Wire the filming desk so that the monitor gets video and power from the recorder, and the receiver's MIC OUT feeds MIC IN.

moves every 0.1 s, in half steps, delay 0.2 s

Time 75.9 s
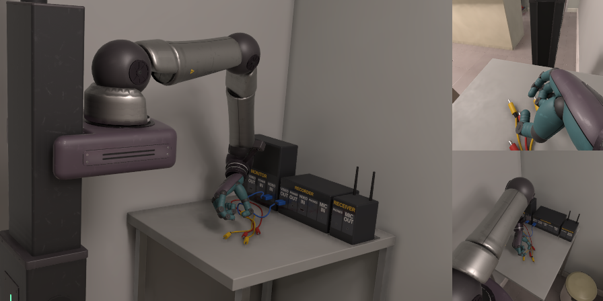C513 R517629610536577447417500444014t517527606i517568608m506544575r490541566l479539560e512524600

R506512499502520501500e521526476
R504506499502512501500e516518488
hold
hold
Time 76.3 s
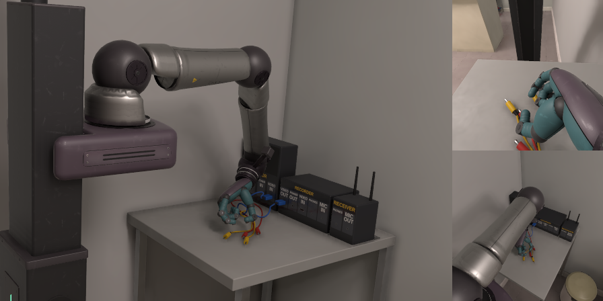C513 R518632610527578444410500457014t517527606i517568608m506544575r490541566l479539560e516528596

hold
hold
R502500491507500502500
R506502484514500505500
R510504473523502509500
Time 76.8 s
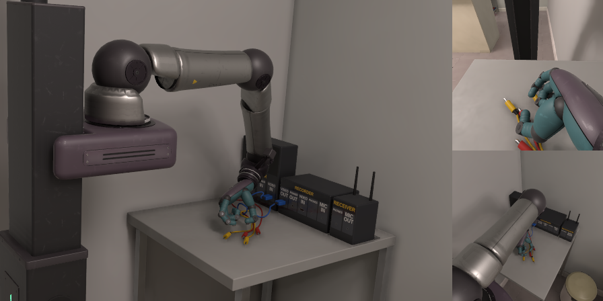C513 R518632610525579444409500459014t517527606i517568608m506544575r490541566l479539560e517529595

R512506466528502512500
R515512461532502515500
R517518461534502514500
R513528468528502512500
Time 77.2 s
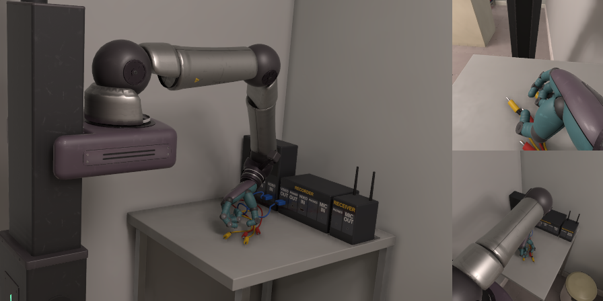C513 R520634607521586454408501460014t517527606i517568608m506544575r490541566l479539560e523524587

R507532480
R503532489
R500526494502500501500
hold
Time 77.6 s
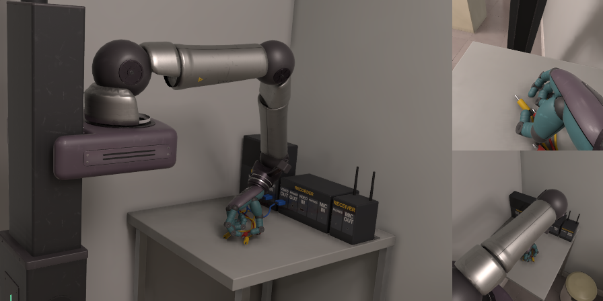C513 R522638603515593466408500461014t517527606i517568608m506544575r490541566l479539560e527525579

hold
Rr500499501
Rt500504500i500495500
hold
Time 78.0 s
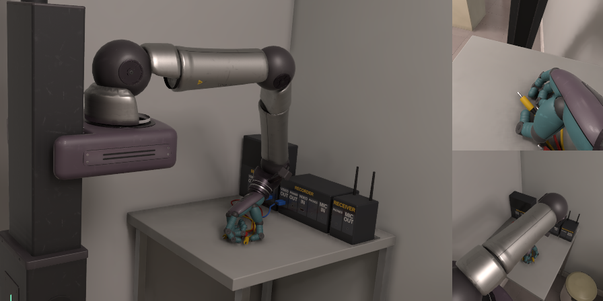C513 R522641603514593467408500461014t517527606i517568608m506544575r490541566l479539560e527526579

Ri501495500
Rt500502500i501495500
Ri501495500
Rt500502500i500495500
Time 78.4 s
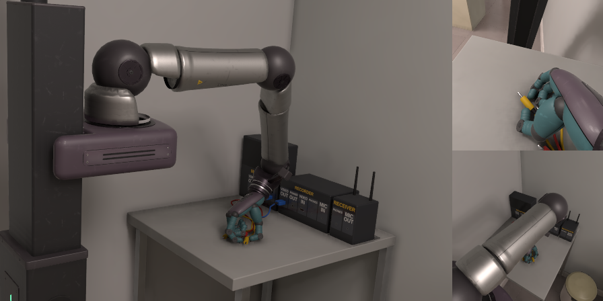C513 R522641603514593467408500461007t518531606i518562608m506544574r490540567l479539560e527526579

Rt500501500i499500500
Rt500503498i500497498m500500499r500501498l500500499
Rt501508496i502492495m500500497r500500497l500500497
Rt501511494i502489493r500500497
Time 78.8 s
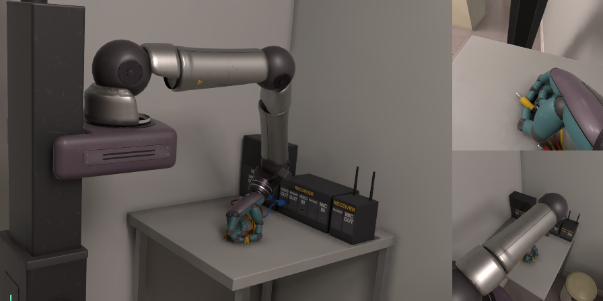C513 R522641603515593467408500461005t518532606i518559608m506544574r490540566l479539560e527526579

Rt501506498i501494497m500500497r500500497l501500497
Rt501503500i501496499m500500497r500500497
Rm500500497r500500497l501500498
Rm500500497r500500497l500500498
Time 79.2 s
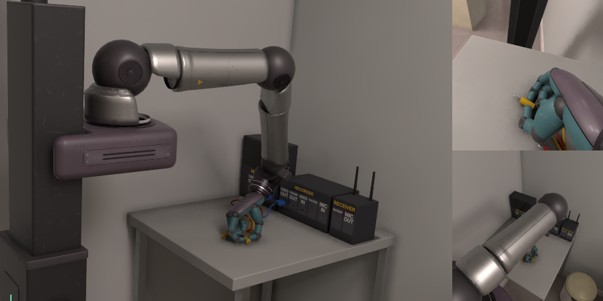C513 R522641603515593467408500461000t517535604i519557606m506544571r490540563l479539557e527526579

Rt501505499i501494498m500500497l500500498
R500494498m500500497r500501497l500500498
R500488498500500498500
R500480498498500499500m500500497l500501498
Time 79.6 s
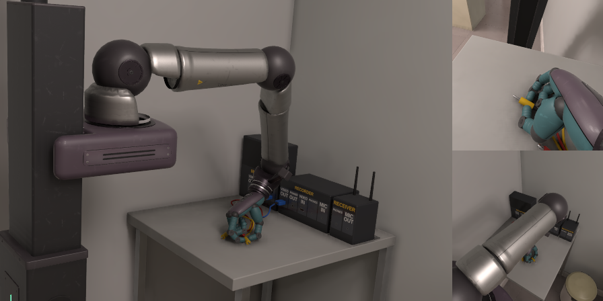C513 R522641603515593467408500461001t518535606i519557608m506544567r491540559l479540554e527526579

R500470498495500497500
R498460499493500498500m500501498r499501499
R498452499493500498500
R500462500r499501499l500501499
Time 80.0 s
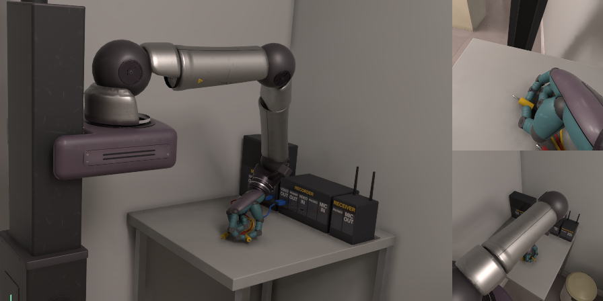C513 R522638603515593466408501461001t518535606i519557608m506544564r491541557l479540552e527524579

R500478498
hold
Rr500501499
hold
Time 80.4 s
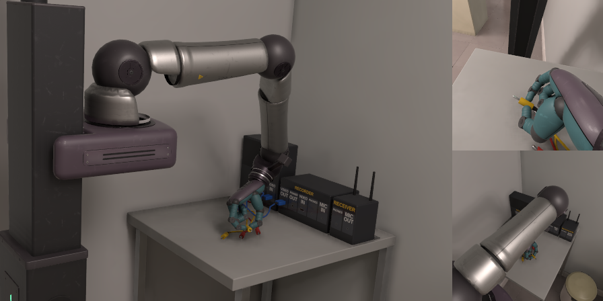C513 R522632603516591463408501461001t518535606i519557608m506545563r490542556l478541551e527520580

hold
R504498501497494497500
R509496504497486495500
R514492507494476491500
R520490507493470489500
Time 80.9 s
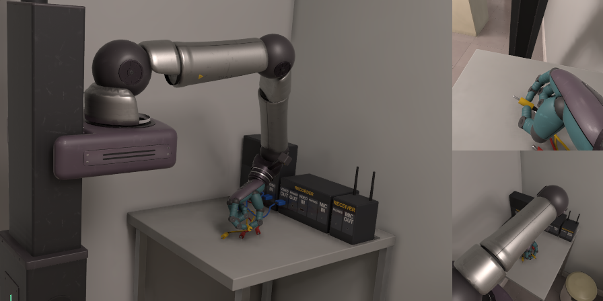C513 R522632603518591462409501459001t518535606i519557608m506545563r490542556l478542551e527520580

R525488508492462485500
R527488510492458483500
R530486511494454483500
R530486511493454481500
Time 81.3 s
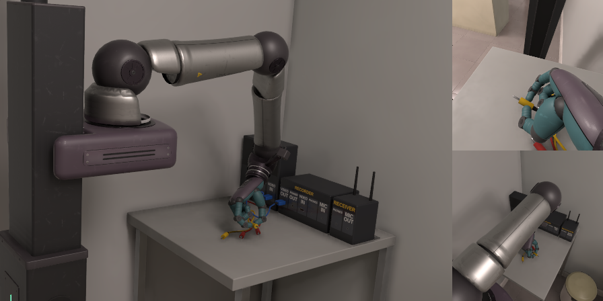C513 R527630604532587464419505441001t518535606i519557608m506545563r490542556l478542551e522518587

R530484511495454481500
R532486511495454481500
R532486511500454482500
R533488510500452484500
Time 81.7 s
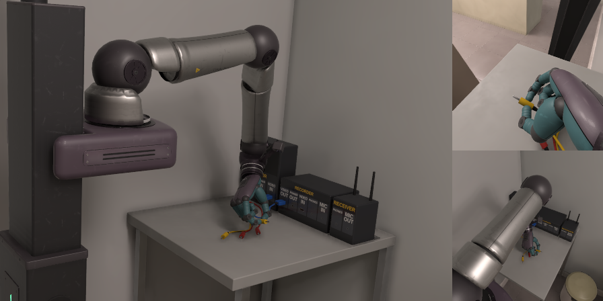C513 R532628606547583470435510424001t518535606i519557608m506545563r490542556l478542551e519515592

R532490511503452487500
R533490510505452488500
R533492510508452492500
R533494510509452494500
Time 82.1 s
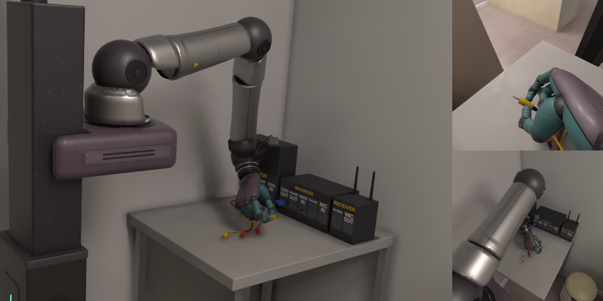C513 R539626610562578488462516409001t518535606i519557608m506545563r490542556l478542551e514510596

R533496510509450496500
R532498511510450500500
R532498511509450502500
R531500509510452506500
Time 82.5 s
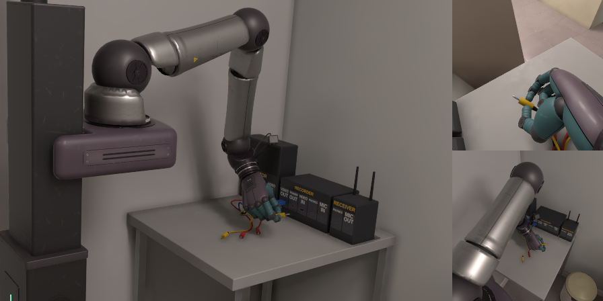C513 R544626612565576507486520403001t518535606i519557608m506545563r490542556l478542551e513506596

R533500508508452508500
R532502506509452510500
R531504509507452513500e510476475
R531506509505452513500
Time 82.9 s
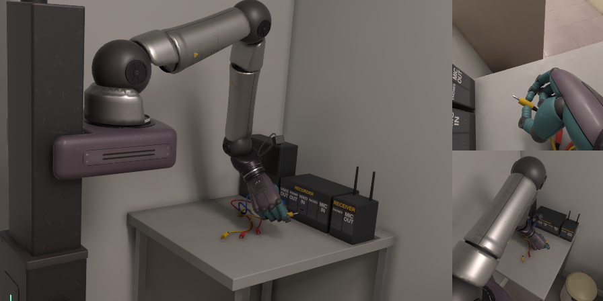C513 R550626615556577530515526405001t518535606i519557608m506545563r490542556l478542551e514500592

R531506509504452516500
R532506511504452516500
R533506508502452516500
R533506510502452516500
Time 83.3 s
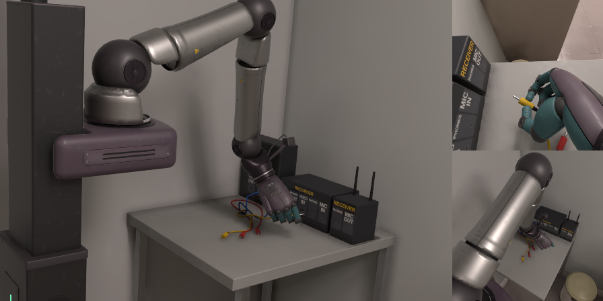C513 R555627618539580545538531413001t518535606i519557608m506545563r490542556l478542551e516497587

R534506512500452516500
R536508514498454517500
R538510519496460516500
R536512522496468516500
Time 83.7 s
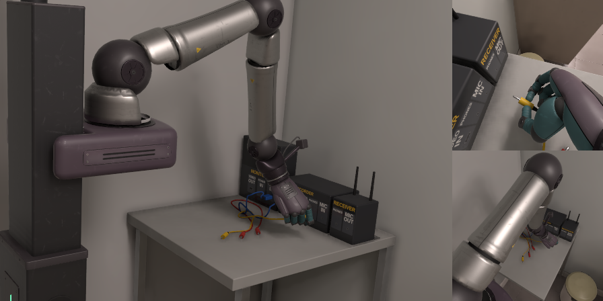C513 R559629620521583552555535424001t518535606i519557608m506545563r490542556l478542551e519497583

R535514524495478512500
R529514524494486510500
R518510516
R508504508
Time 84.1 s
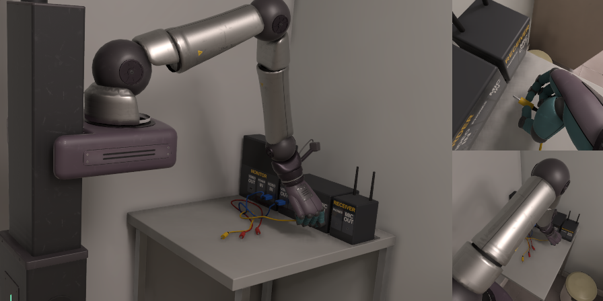C513 R565632625504586552564537433001t518535606i519557608m506545563r490542556l478542551e523501578

hold
hold
hold
R505498503500498500500
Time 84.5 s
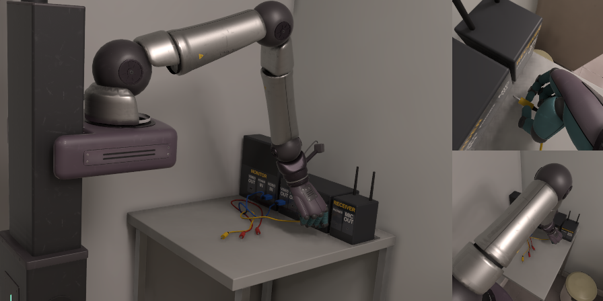C513 R566632626502586551565538434001t518535606i519557608m506545563r490542556l478542551e524502577

R510498506500494500500
R512498507
R512498507
R512498507
R510500506t502505498r500501500
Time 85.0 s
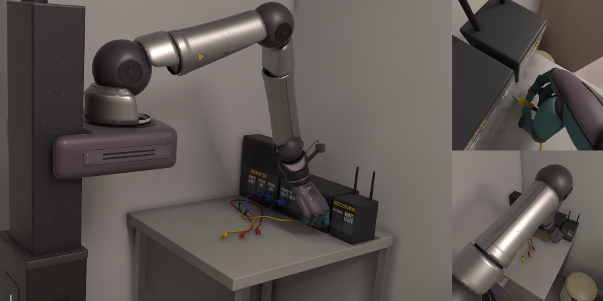C513 R567632627501586551566538435001t518535606i519557608m506545563r490542556l478542551e525503577

R510498506
R507498504
R505496503
Rt502506497i501494496
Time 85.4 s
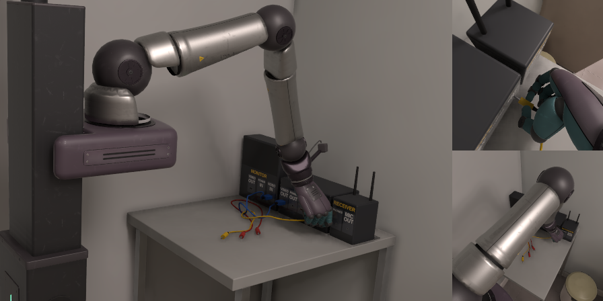C513 R569632628500586551566538435001t518535606i519557608m506545563r490543556l478542551e525504576

R502498501t502507497i501492496
Rt502508496i501491494
Rt502510496i501490494
Rt502511495i502489493
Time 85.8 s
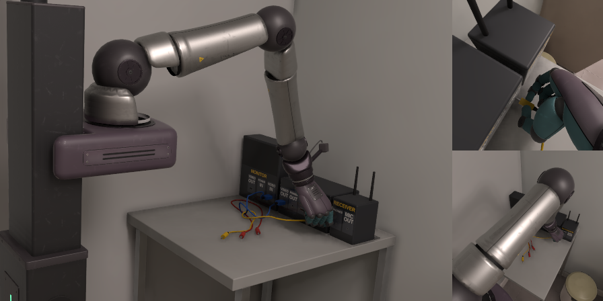C513 R569632628501586551566538435001t518535606i519556608m506545563r490543556l478542551e525505576

R501496504t503517491i504484489r500500501l500500501
R502496508t504522486i505480484
R505494513i504478483
R509496510t504522486r500500499
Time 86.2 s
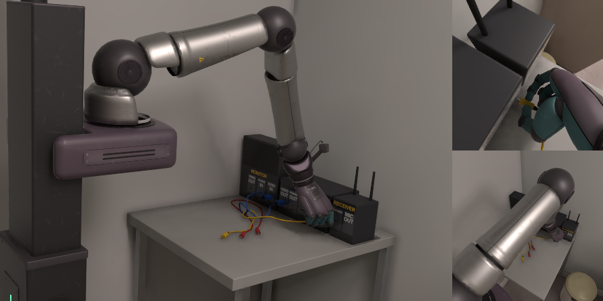C513 R570633628501586551566538435000t518536606i520556608m506545563r490543556l478542551e525505576

R511494512l500500499
R509496512
R510492514
R512492516
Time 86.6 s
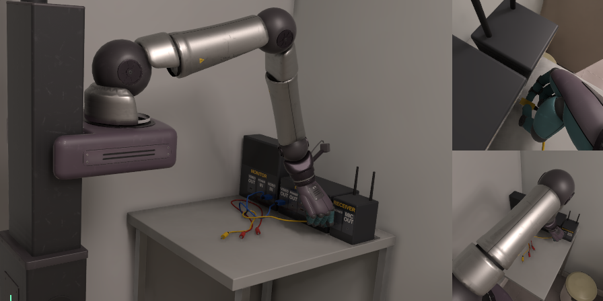C513 R570633629500586550566538435000t517536606i518556608m506545563r490543556l478542551e526506576

R514492515
hold
R511492512t504522485
R506494509501498498500
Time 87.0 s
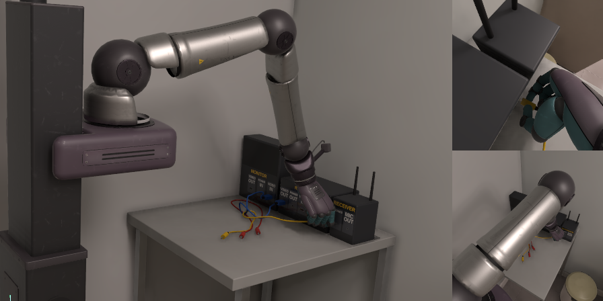C513 R571633630500586550566538435000t516537605i518557608m506545563r490543556l478542551e526507576

R503494505
R499496504
R499496502
hold
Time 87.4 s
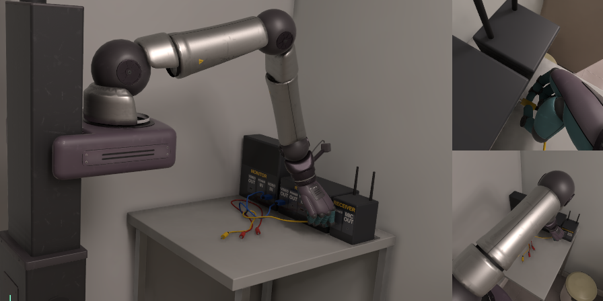C513 R571632630501586550566537435000t516537605i518557608m506545563r490543556l478542551e526506576

hold
hold
R497496505500504500500
R493496506500510500500
